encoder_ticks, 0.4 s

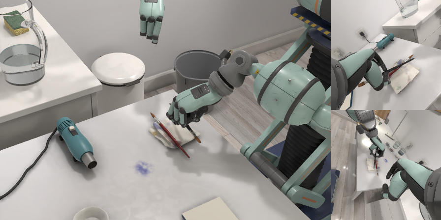R joints 56 51 -35 109 83 -84 -9, 526 -222 172, 0 1 -100, 58 81 0, 9, tips 18 30 107, 18 64 108, 7 44 74, -10 41 66. L joints 67 25 -75 105 34 -75 64, 576 -2 57, 8 -9 -99, -96 25 -10, 0, tips 18 -36 106, 19 -54 108, 7 -45 63, -10 -42 56. Torso joints 274. Camera 1090 647 786, -44 -63 -64, -84 54 5
2684,2626,1649,3284,2992,1090,1942,9,18,30,107,18,64,108,7,44,74,-10,41,66,2808,2337,1193,3241,2434,1196,2772,0,18,-36,106,19,-54,108,7,-45,63,-10,-42,56,274

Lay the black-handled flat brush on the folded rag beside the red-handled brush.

2684,2626,1648,3285,2991,1091,1943,9,18,30,107,18,64,108,7,44,74,-10,41,66,2761,2246,1160,3229,2303,1059,2976,0,18,-39,104,20,-50,106,7,-45,63,-10,-42,56,275
